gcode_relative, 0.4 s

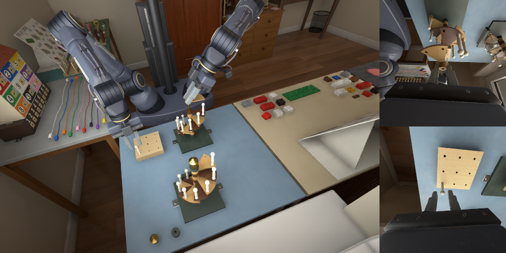R 431 -240 832, 17 3 -99, -17 98 0, 26. L 411 0 962, -5 -59 -80, 100 -9 0, 18. Base. Camera 919 -126 1363, -67 16 -72, 32 94 -9

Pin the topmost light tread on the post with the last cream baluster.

T1 G91 G1 X-0.1 Y0.0 Z-10.3 A-0.5 B0.1 C0.0 S0.4
T2 G91 G1 X0.3 Y-0.1 Z-28.8 A0.0 B0.0 C0.0 S0.0
